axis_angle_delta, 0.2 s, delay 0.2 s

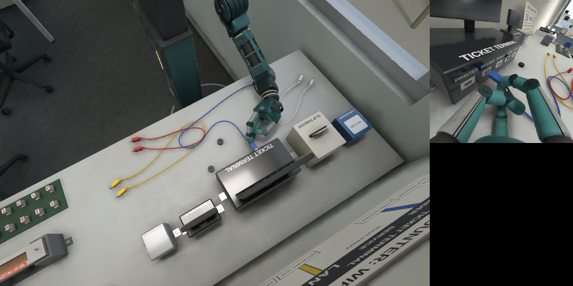R -44 -457 45, -84 -48 -25, -43 87 -23, 15, tips 0 29 107, 6 3 149, -10 6 153. Base. Camera -282 -675 798, 15 34 -93, 86 -50 -5

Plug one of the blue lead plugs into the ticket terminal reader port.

position: 0.1 -0.6 0.0; rotation: 0.89 -0.46 0.04 0.1; gripper: 0.0; thumb: 0.0 0.0 0.0; index: -1.4 -0.8 -1.1; middle: 1.1 -0.7 -0.6
base: 0.0 0.0 0.0
